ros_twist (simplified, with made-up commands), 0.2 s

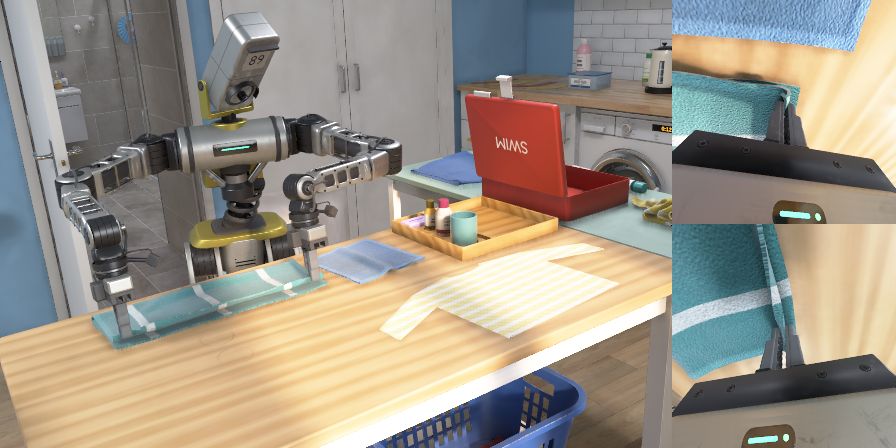R 600 -320 28, 14 4 -99, 95 28 14, 7. L 480 105 29, 12 4 -99, 95 27 12, 4. Base. Camera 1960 -198 650, -92 23 -32, 26 96 -7

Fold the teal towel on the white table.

right_twist: {linear: {x: 0.005, y: -0.001, z: -0.012}, angular: {x: 0.00, y: 0.02, z: 0.00}}
right_gripper: {position: 0.018}
left_twist: {linear: {x: 0.006, y: 0.003, z: -0.018}, angular: {x: 0.00, y: 0.00, z: 0.00}}
left_gripper: {position: 0.018}
cmd_vel: {linear: {x: 0.000, y: 0.000}, angular: {z: 0.00}}
